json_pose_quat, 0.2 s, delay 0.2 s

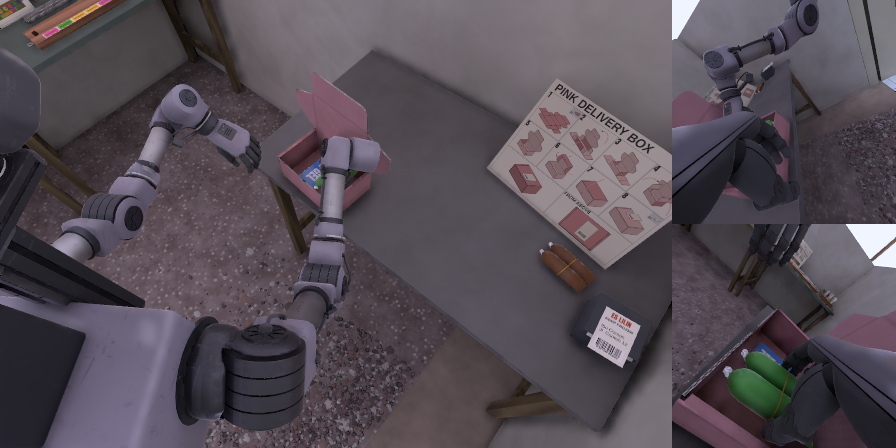R 637 -232 887, 11 -6 -99, 65 76 3, 65, tips 14 6 124, 24 86 125, 5 87 125, -14 86 121, -35 81 110. L 603 24 954, 4 -6 -100, 29 95 -5, 31, tips 15 -23 124, 23 -70 125, 5 -70 125, -13 -70 122, -33 -71 109. Base. Camera -7 -350 1810, 46 10 -88, 10 -99 -6
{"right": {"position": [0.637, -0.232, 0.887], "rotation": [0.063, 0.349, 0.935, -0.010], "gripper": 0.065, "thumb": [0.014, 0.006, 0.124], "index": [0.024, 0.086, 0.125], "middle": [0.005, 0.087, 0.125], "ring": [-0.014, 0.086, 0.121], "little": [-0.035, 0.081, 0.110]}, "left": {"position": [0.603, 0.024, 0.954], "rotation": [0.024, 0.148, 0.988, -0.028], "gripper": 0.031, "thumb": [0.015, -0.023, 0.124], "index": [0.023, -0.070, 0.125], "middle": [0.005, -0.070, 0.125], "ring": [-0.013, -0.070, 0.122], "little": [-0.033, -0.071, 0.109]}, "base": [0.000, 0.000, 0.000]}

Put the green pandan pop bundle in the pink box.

{"right": {"position": [0.638, -0.232, 0.831], "rotation": [0.065, 0.349, 0.935, -0.009], "gripper": 0.050, "thumb": [0.014, 0.015, 0.124], "index": [0.024, 0.082, 0.125], "middle": [0.005, 0.084, 0.125], "ring": [-0.014, 0.084, 0.121]}, "left": {"gripper": 0.032, "index": [0.023, -0.069, 0.125], "middle": [0.005, -0.070, 0.126], "ring": [-0.013, -0.071, 0.122]}}
